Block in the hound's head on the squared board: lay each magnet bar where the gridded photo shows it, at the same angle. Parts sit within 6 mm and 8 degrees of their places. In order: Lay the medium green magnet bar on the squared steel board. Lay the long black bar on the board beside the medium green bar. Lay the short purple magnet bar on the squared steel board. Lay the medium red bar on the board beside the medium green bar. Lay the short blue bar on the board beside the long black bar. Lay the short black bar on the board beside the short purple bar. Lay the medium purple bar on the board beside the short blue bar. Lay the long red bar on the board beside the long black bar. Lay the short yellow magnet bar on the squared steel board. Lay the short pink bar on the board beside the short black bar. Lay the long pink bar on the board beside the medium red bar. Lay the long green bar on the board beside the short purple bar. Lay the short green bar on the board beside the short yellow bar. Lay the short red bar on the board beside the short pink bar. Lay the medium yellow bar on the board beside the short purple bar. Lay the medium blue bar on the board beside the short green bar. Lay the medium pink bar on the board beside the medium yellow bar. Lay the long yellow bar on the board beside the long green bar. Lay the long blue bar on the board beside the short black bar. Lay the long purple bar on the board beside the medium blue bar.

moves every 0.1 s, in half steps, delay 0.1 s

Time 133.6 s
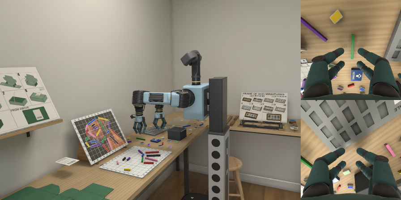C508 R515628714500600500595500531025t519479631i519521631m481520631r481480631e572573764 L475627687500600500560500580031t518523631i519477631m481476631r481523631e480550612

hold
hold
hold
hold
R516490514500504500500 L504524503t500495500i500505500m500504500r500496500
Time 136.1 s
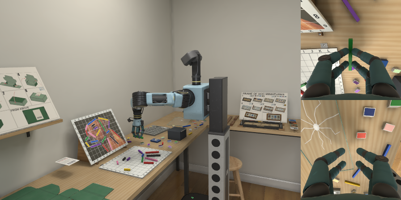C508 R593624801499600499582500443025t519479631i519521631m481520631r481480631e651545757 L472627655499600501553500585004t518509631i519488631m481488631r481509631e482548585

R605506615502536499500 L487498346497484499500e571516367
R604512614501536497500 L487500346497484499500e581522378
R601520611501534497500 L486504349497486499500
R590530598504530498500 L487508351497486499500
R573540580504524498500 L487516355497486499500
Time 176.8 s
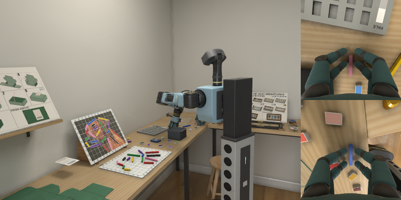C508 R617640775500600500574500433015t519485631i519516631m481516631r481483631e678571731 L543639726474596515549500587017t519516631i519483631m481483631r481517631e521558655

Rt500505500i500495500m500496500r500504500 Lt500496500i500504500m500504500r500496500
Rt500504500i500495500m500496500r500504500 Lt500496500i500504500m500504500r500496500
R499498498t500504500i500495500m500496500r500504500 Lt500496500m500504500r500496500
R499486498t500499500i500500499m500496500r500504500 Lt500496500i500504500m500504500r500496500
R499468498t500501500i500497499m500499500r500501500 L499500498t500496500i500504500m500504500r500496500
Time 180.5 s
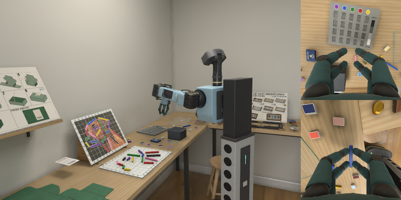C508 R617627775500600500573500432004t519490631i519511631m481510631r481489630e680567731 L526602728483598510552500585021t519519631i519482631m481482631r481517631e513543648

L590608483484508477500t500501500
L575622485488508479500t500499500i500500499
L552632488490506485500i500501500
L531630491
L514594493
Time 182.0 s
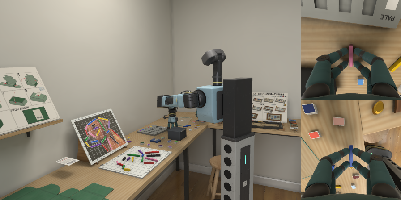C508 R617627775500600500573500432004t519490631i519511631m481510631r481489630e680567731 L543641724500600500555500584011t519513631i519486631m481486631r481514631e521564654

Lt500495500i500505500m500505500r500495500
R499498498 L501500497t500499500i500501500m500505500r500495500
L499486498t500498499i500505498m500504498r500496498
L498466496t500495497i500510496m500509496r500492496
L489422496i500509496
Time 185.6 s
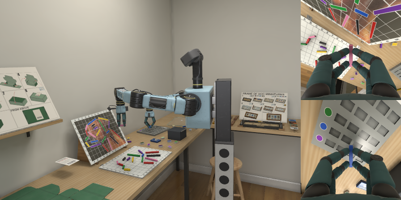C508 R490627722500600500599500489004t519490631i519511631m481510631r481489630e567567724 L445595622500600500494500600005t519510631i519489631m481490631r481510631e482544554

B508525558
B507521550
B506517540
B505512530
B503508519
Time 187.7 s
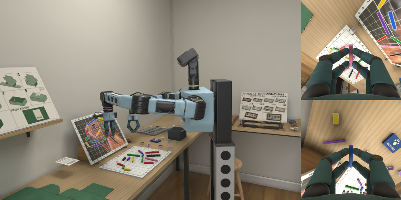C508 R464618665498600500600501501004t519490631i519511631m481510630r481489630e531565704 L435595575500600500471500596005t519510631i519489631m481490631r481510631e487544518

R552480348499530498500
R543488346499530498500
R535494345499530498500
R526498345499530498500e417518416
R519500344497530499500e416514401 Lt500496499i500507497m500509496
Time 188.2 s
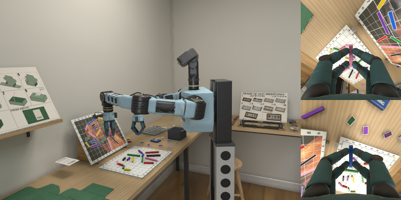C508 R474614634499600501598501480004t519490631i519511631m481510630r481489630e519568695 L435595575500600500471500596005t519510631i519489631m481490631r481510631e487544518

R510502344497528499500
R503508343497528499500
R493518343498528501500
R484528341498530501500
R476538342498530501500
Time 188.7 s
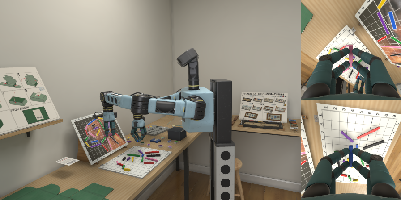C508 R476615601500600501591500459004t519490631i519511631m481510630r481489630e502571671 L435595575500600500471500596005t519511631i519490631m481490631r481511631e487544518

R471546345498528501500
R468556362498524501500
R470562383499520503500
R477566422497514504500
R485568456497510504500
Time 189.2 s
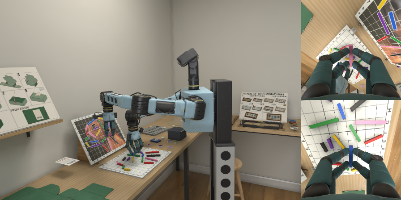C508 R470626569501600501582500442004t519490631i519511631m481510630r481489630e497574640 L435595575500600500471500596005t519511631i519489631m481490631r481511631e487544518

R493562481
R497550495
R500536500
R501522502m500493497
R501512502
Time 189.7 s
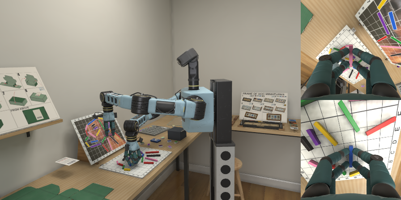C508 R468638563500600501579500439004t519490631i519511631m481510630r481489630e500578632 L435595575500600500471500596005t519511631i519490631m481490631r481511631e487544518

hold
hold
R502500504
R502498504
R500500504500496500500
R499500503500494500500
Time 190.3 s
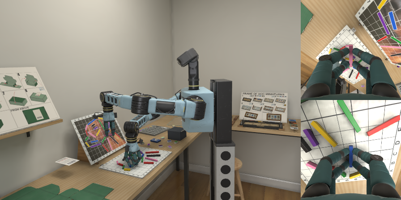C508 R468639563500600500579500439004t519490631i519511631m481510630r481489630e500578633 L435595575500600500471500596005t519511631i519490631m481490631r481511631e487544518

R499504503
R501506502
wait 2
R501504502t500504499i500494498m500495498r500505498
R501502502t500501499i500498499m500498499r500502499
Rt500499500i500501500m500501500r500499500
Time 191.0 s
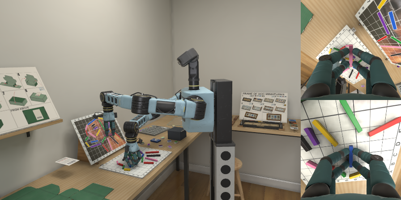C508 R468639563500600500581500441004t519490631i519511631m481510630r481489630e500578632 L435595575500600500471500596005t519511631i519490631m481490631r481511631e487544518

R501498502t500497500i500503500m500503500r500497500
R503486501t500495500i500505500m500505500r500495500
R503470505t500490500i500510500m500510500r500490500
R504456522500496500500i500508500m500507500r500493500
R504448549500492500500t500495500i500505500 L505500502
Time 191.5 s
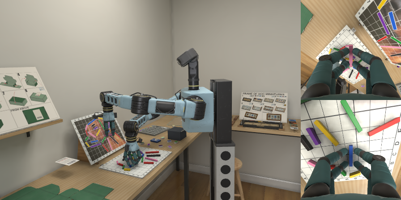C508 R467637564500600500581500441016t519484631i519516631m481516630r481484631e500578633 L435595575500600500471500596005t519511631i519489631m481490631r481511631e487544518

R508448594500486500500i500501500 L515506499500502500500
R510452631500480500500m500501500 L528516498500504500500
R515458658500476500500 L550534493500506500500
R520466664500474500500 L573550489500508500500
R524476664502474499500 L586572485500510500500
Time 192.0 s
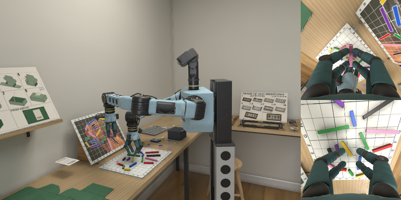C508 R468627583499600499586500450025t519479631i519521631m481521630r481480631e498575654 L438598574500600500472500596005t519511631i519490631m481490631r481511631e487545514

R530484661501474497500 L590588483499512498500
R533492660503476496500 L582606485499510498500
R537496658503476496500 L568618489499508498500
R538498655502474499500 L547630492499506498500
R543500652502474499500 L530628494
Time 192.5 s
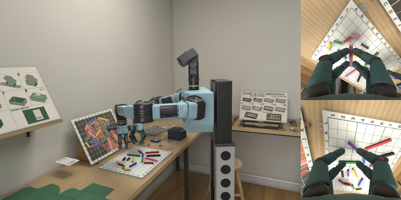C508 R474624617499600499594500466025t519479631i519521631m481521630r481480631e511572685 L455617571500600500479500598005t519511631i519490631m481490631r481511631e489552503

R547500651502474499500 L516592497502502499500
R553500650502474499500 L508548498
R558500645502474499500
R561500644502474499500
R565500642502474499500
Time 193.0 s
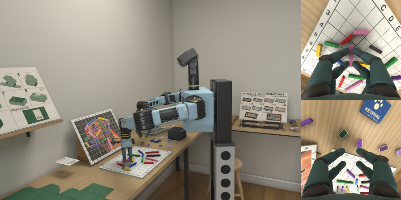C508 R484624649499600499599501485025t519479631i519521631m481521630r481480631e536566707 L459635571501600500481500598005t519511631i519490631m481490631r481511631e490560503

R568498638502476499500 Lm500507496r500491496
R573498636502476499500
R577498634502476499500
R580500632502474499500
R583498629502474499500e610452480
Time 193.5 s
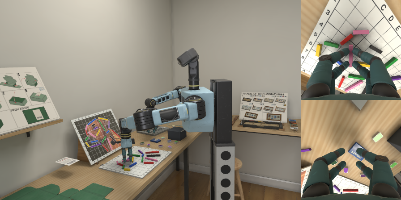C508 R498624680499600499600501503025t519479631i519521631m481521630r481480631e566554713 L459635571500600500481500598005t519511631i519489631m481489630r481510630e490560503

R588498626502474499500e604454471
R592498624502474499500e597462466
R595498623502474499500e584464463
R599498621502474499500e573470462
R604498618502474499500e564476462
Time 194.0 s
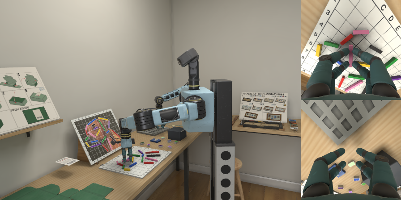C508 R516624707499600499597501522025t519479631i519521631m481521630r481480631e589544707 L459635571500600500481500598005t519511631i519489631m481489630r481510630e490560503

R608498616502474499500e558482463
R613502614502474499500e549490467
R616508610502474499500e541494471
R620516608502474499500e532500478
R618524605502476499500e519510489
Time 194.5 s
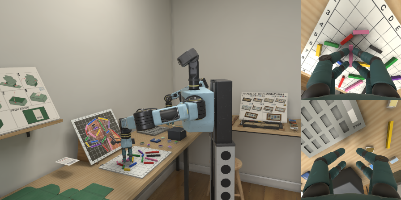C508 R539624733499600499592501540025t519479631i519521631m481521630r481480631e602540700 L459635571500600500481500598005t519511631i519489631m481489630r481510630e490560503

R607534592502478499500e510520497
R591542573502482499500
R563548547502486499500
R537548526
R514536511
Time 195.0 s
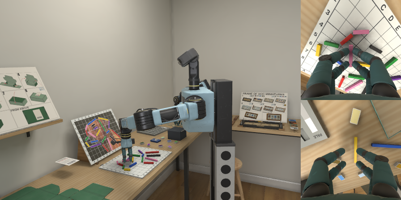C508 R561632751499600499585501553025t519479631i519521631m481521630r481480631e605544698 L459635571500600500481500598005t519511631i519489631m481489630r481510630e490560503

hold
hold
hold
R502498499
R502498499
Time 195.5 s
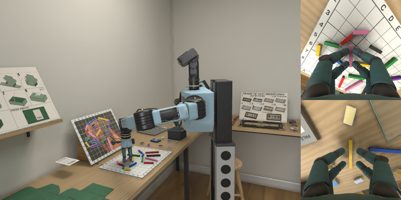C508 R562637753500600499584500555025t519479631i519521631m481521630r481480631e603545700 L459635571500600500481500598005t519511631i519489631m481489630r481510630e490560503

L502502499t500495498m500507498r500493497
L501506497
L503512496
L503516496
L501518497
L502518499
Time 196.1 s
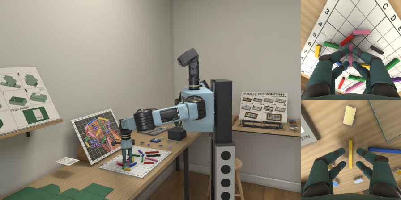C508 R562637753500600500584500555025t519479631i519521631m481521630r481480631e603545700 L459637570500600500481500598005t519510631i519489631m481489631r481510630e490561503

L502514499
hold
L501504497
hold
hold
R503510492t500504500i500495500m500497500r500504500 L501502497t500496499i500505498m500506498r500495498
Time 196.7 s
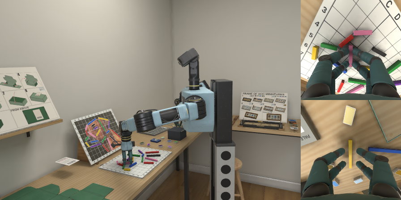C508 R562637753500600499584500555025t519479631i519521631m481521630r481480631e603545700 L459639571500600500481500598005t519510631i519489631m481489631r481510630e490562504

R505520488502500499500 L501500497t500499499i500502499m500502499r500498499
R505524488t500504500 Lt500501500i500499500m500499500r500501500
R504520494t500504500i500495500m500497500r500504500 L501496497t500504500i500497500m500497500r500503500
R501512497t500504500m500497500 L501484497t500505500i500495500m500495500r500505500
Rt500504500i500495500m500497500r500504500 L500468496t500509500i500491500m500491500r500510500
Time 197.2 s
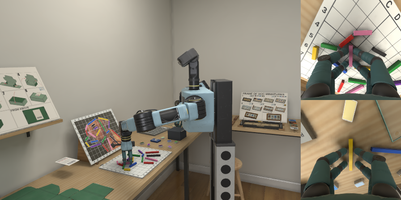C508 R563641752500600500584500555014t519485631i519515631m481517630r481484631e603546700 L459639571500600500481500598009t519513631i519487631m481487631r481512631e490562504

Rt500504500i500496500m500497500r500504500 L491460487i500493500m500493500r500508500
R504498498t500504500i500495500m500497500 L476458474r500505500
R502484499t500504500i500495500m500497500r500504500 L450462447498500501500e508476476
R498468496t500499500i500501500m500502501r500504501 L422466422e511478472
R484452481500506500500 L407474405e510482475
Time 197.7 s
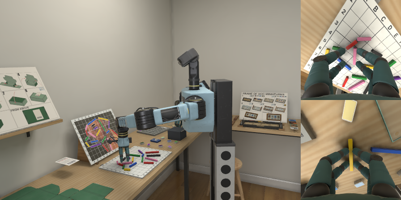C508 R563640752500600500584500555006t519489631i519511632m481513630r481489631e603546700 L453631565500600500481500598025t519521631i519480631m481480631r481520631e490559501

R465442461500512500500t500502499i500496499m500499500r500501500 L404480400
R436442433500524500500t500506498i500491497m500493498r500505497 L417488412
R411446408500532500500t500507498i500489496m500491497r500507496e500474496 L431492427
R395456389498540501500 L454498451
R388462379498542501500 L473500473
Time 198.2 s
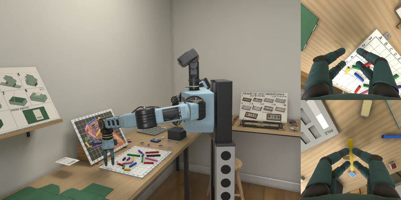C508 R551629740501600501591499542005t519490631i519510631m481513631r481492630e605540697 L435628547501600500481500598025t519521631i519479631m481479631r481521631e492557498

R388472375498542501500 L489500487
R389482374498542501500m500494498e455504531
R391490373499542503500e445518538 L501498497501500502500
R393496372499544503500e431530545
R396498368498544501500e417536549
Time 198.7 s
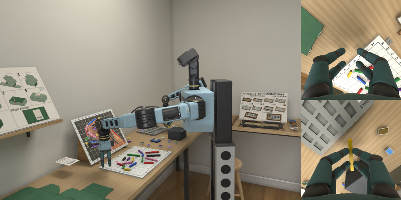C508 R527624714501600501599499512005t519490631i519510631m481513631r481492630e598539702 L433628545500600500481500598025t519521631i519479631m481479631r481521631e492557498

R397500368498542501500e402546550
R399500367498542501500
R401498366499542503500
R405498364499544503500
R406498363499542503500
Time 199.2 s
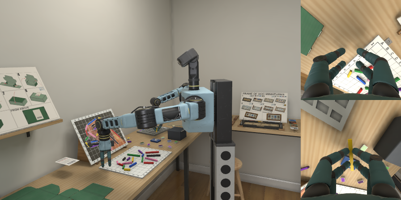C508 R505624686501600501598499481005t519490631i519510631m481513631r481492630e577549712 L433628545500600500481500598025t519521631i519479631m481479631r481521631e492557498

R408498362498542501500i500490496r500505498
R410498361498542501500e339564476
R412498361500544500500e339560456
R415498357501544502500e343552439
R416500356499542503500
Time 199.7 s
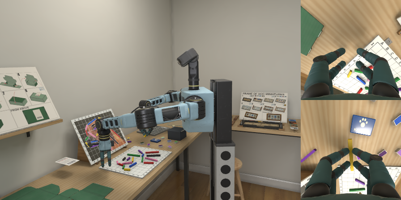C508 R485624657501600500587499451004t519490631i519510631m481513631r481491630e544563710 L433628545500600500481500598025t519521631i519479631m481479631r481521631e492556498

R420504354499542503500
R420510354499542503500
R425518356499542503500
R434528370499538503500
R446536390499532503500
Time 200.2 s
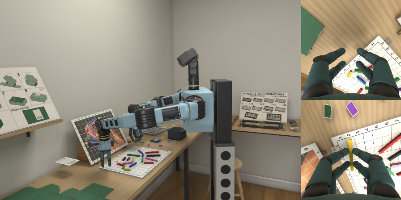C508 R468626626501600501568500427004t519490631i519510631m481513631r481491630e515573690 L433628544500600500481500598025t519521631i519479631m481479631r481521631e492556498

R464544426499522503500
R480546459
R492534484
R498518496
hold
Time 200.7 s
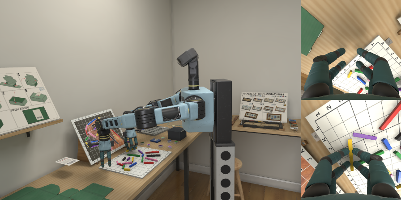C508 R461634613501600500559500419004t519490631i519510631m481513631r481491630e506577675 L433628544500600500481500598025t519521631i519479631m481479631r481521631e492556498

hold
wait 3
R501500502
R502500504 L502498504
hold
hold
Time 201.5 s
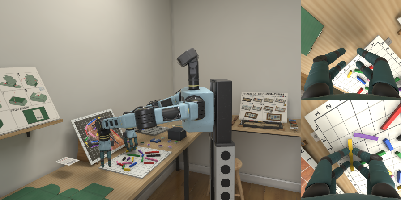C508 R461635614500600500559500419004t519490631i519510631m481513631r481491630e506578675 L433628545500600500481500598025t519521631i519479631m481479631r481521631e492556498

hold
Rt500506497i500489495r500504498
hold
R502500499500502500500
R502500499500506500500
R500502500500510500500
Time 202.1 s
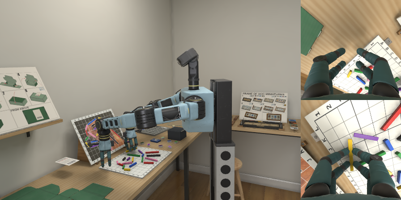C508 R461635614500600500559500419004t519490630i519510631m481512630r481491630e506578676 L433628545500600500481500598025t519521631i519479631m481479631r481521631e492556498

R500504500500512500500
R500508500500510500500
R502514499
R503518501
R503518501
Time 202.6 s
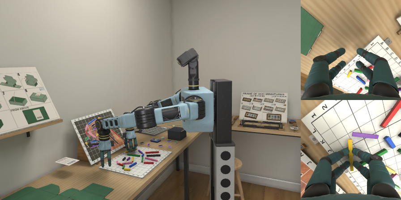C508 R461636613500600500553500415004t519489630i519510631m481512630r481491630e506579675 L433628545500600500481500598025t519521631i519479631m481479631r481521631e492556498

R501516502
R501510502
hold
R503504501
hold
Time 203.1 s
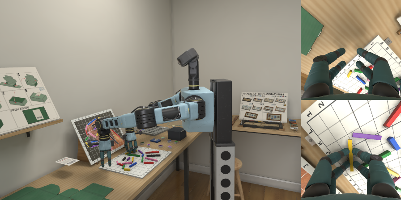C508 R461639613500600500553500415004t519489630i519510631m481512630r481491630e507580675 L433628545500600500481500598025t519521631i519479631m481479631r481521631e492556498

hold
R503502501t500503499i500495498m500498499r500503499
R503500501t500501500i500500501m500501500r500501500
Rt500498500i500502500m500502500r500498500
R503496501t500496500i500504500m500504500r500496500
R503484501t500491500i500510499m500508500r500490500
R504468503t500492500i500511499m500507500
R511456519i500507500m500504500
R526450543i500502500
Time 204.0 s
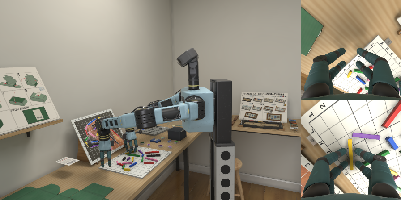C508 R461637614500600500553500415021t519481631i519518631m481519630r481483631e507579675 L433628545500600500481500598025t519521631i519479631m481479631r481521631e492556498

R548450579500502500500
R566452612
R580460632
R586468640
R591478640499502498500r500499500
